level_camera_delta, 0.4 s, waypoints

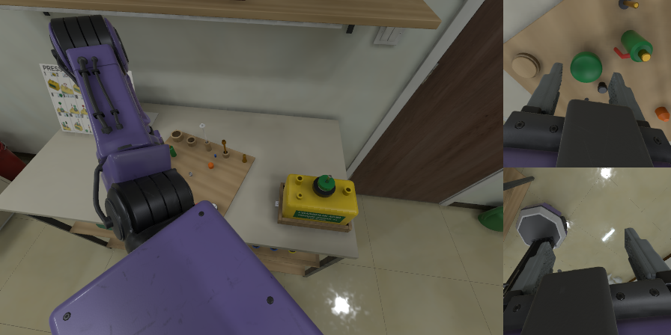R 652 280 -250, 0 100 0, 67 0 -74, 94. L -382 672 502, 0 100 -1, 90 1 44, 63. Base. Head 48 56. Camera 746, 0 83 56, 100 0 0

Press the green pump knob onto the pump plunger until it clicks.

R501500500 L501506499500500500500 B500500500
